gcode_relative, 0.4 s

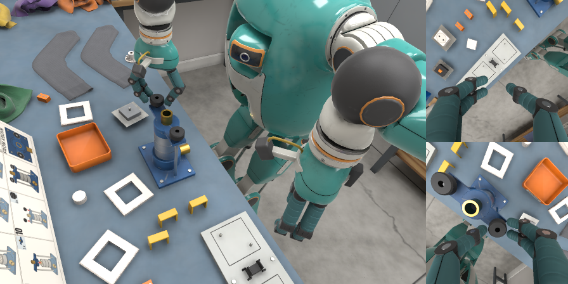R 388 47 177, 0 0 -100, 73 -68 0, 33, tips 0 -26 145, 12 25 146, -12 24 146. L 314 424 242, 0 0 -100, -72 -70 0, 30, tips 0 24 145, 12 -24 147, -12 -24 147. Base. Camera 560 542 629, -38 -55 -75, -88 45 12

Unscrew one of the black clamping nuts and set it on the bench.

T1 G91 G1 X0.5 Y-0.1 Z0.5 A0.0 B0.1 C-30.4 S25.2
T1 M100 (thumb) 0.0 -0.9 0.1
T1 M100 (index) 0.0 -5.3 0.0
T1 M100 (middle) 0.0 -5.0 0.0
T2 G91 G1 X0.0 Y0.0 Z0.0 A0.0 B0.0 C0.0 S30.7
